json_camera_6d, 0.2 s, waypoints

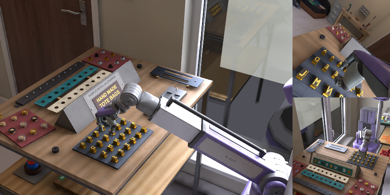R -159 131 1549, -1 84 55, -86 -29 42, 11, tips 15 26 122, 15 68 123, 6 37 87, -9 31 78, -19 32 71. Base. Camera 1021, 1 -83 -55
{"arm": {"position": [-0.159, 0.131, 1.549], "rotation": [-0.514, 0.466, -0.720, -0.858, -0.290, 0.424], "gripper": 0.011, "thumb": [0.015, 0.026, 0.122], "index": [0.015, 0.068, 0.123], "middle": [0.006, 0.037, 0.087], "ring": [-0.009, 0.031, 0.078], "little": [-0.019, 0.032, 0.071]}, "base": [0.000, 0.000, 0.000]}

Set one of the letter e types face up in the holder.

{"arm": {"position": [-0.160, 0.135, 1.552], "rotation": [-0.516, 0.467, -0.718, -0.856, -0.290, 0.427], "gripper": 0.011, "thumb": [0.015, 0.026, 0.121], "index": [0.015, 0.069, 0.123], "middle": [0.006, 0.037, 0.087], "ring": [-0.009, 0.032, 0.079], "little": [-0.018, 0.032, 0.071]}, "base": [0.000, 0.000, 0.000]}
